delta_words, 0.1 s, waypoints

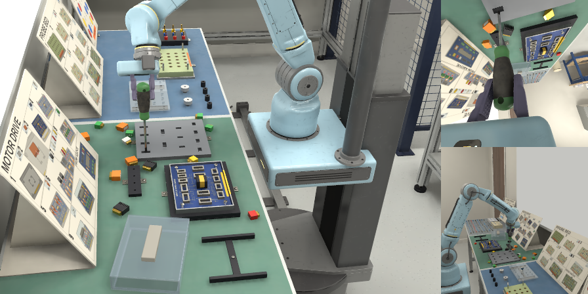R -157 670 1270, 9 82 -57, 99 0 16, 32. Base. Camera 852, 2 54 84, 100 -4 0

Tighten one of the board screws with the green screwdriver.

R down 6 near 1 tipaway 0 close 32 B500500500
